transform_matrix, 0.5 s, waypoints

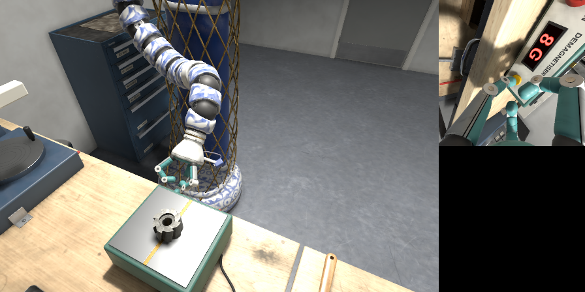R 679 394 943, 74 0 -67, 67 0 74, 10, tips 0 0 147, 17 10 108, -17 9 108. Camera 1036 734 1528, -66 -36 -66, -46 89 -3
matrix: -0.001 0.669 0.744 0.679 1.000 0.003 -0.002 0.394 -0.003 0.744 -0.669 0.943; gripper: 0.010; thumb: 0.000 0.000 0.147; index: 0.017 0.010 0.108; middle: -0.017 0.009 0.108

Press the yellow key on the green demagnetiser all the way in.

matrix: -0.002 0.669 0.743 0.690 1.000 0.000 0.003 0.393 0.002 0.743 -0.669 0.944; gripper: 0.011; thumb: 0.000 0.001 0.146
